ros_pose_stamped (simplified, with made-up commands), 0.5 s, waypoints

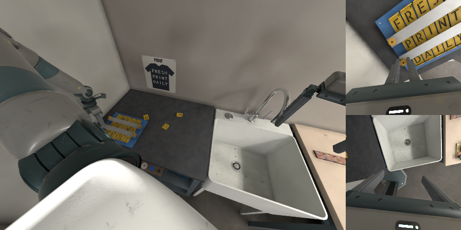R 504 -137 416, 0 0 -100, 0 -100 0, 128. L 188 754 63, -7 0 -100, -3 -100 0, 22. Base. Head 39 48. Camera 116 52 704, 52 42 -75, 63 -78 0
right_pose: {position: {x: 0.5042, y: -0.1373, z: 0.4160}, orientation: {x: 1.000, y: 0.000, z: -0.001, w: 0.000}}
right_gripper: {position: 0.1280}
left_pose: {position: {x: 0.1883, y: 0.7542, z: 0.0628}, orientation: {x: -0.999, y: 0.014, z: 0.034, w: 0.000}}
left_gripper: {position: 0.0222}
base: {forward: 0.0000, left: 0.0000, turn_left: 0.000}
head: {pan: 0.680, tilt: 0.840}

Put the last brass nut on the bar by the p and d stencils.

right_pose: {position: {x: 0.5038, y: -0.1380, z: 0.4161}, orientation: {x: 1.000, y: 0.000, z: -0.001, w: 0.000}}
left_pose: {position: {x: 0.1883, y: 0.7524, z: 0.0619}, orientation: {x: -0.999, y: 0.013, z: 0.033, w: 0.001}}
left_gripper: {position: 0.0124}
base: {forward: 0.0000, left: 0.0001, turn_left: 0.000}
